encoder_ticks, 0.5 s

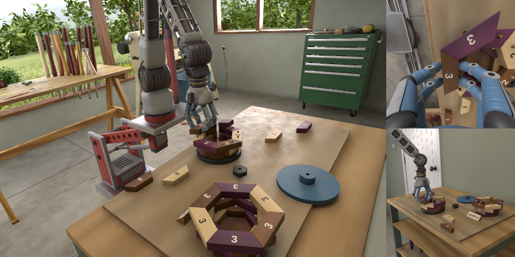R joints 19 12 128 0 40 -19, 668 -130 103, 0 0 -100, 100 -1 0, 31, tips 18 -24 146, 18 23 146, -18 23 146, -18 -23 146. Torso joints 382. Base. Camera 1175 -736 472, -61 67 -43, 76 64 -8
2266,2185,3509,2050,2501,1837,31,18,-24,146,18,23,146,-18,23,146,-18,-23,146,382,0,0,2048

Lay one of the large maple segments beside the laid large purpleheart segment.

2235,2149,3500,2050,2546,1868,47,18,-31,146,18,31,146,-18,32,146,-18,-32,146,382,0,0,2048
